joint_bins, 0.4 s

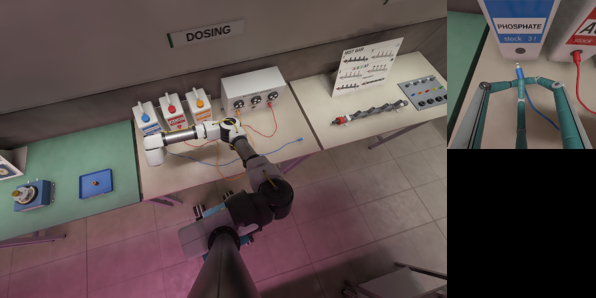R joints 67 5 -82 92 -147 91 20, 554 159 65, 56 2 -83, -39 -88 -28, 9, tips 0 -7 200, 11 4 199, 12 -7 186. Torso joints 430. Base. Camera 34 -26 1079, 33 -14 -93, -39 -92 0

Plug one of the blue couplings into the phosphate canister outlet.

139 108 122 88 140 131 152 0 128 128 128 128 128 128 128 128 128 128 128 128 128
